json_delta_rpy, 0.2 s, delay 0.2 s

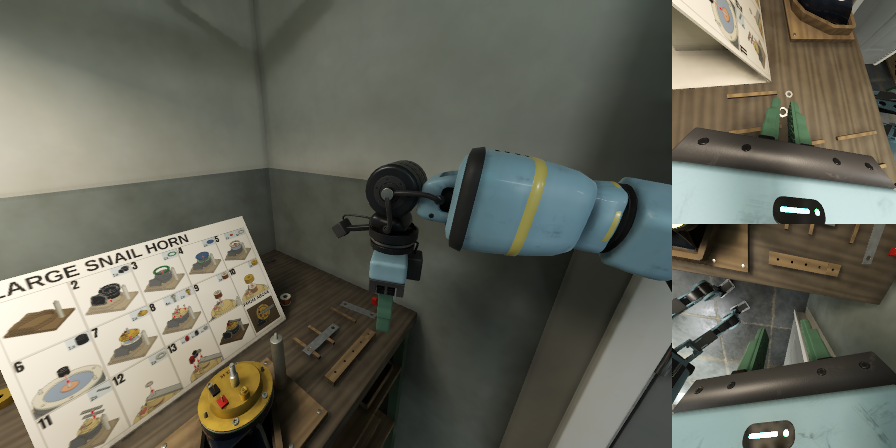R 543 -82 191, 0 1 -100, 96 -29 0, 46. L 338 445 94, 39 -59 -71, -84 -55 0, 12. Base. Camera 220 0 464, 94 0 -34, 0 -100 0

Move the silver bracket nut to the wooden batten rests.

{"left": {"position": {"x": -2.4, "y": -48.9, "z": -11.7}, "rotation": {"roll": -0.3, "pitch": 0.1, "yaw": -11.6}, "grip": 0.00}}
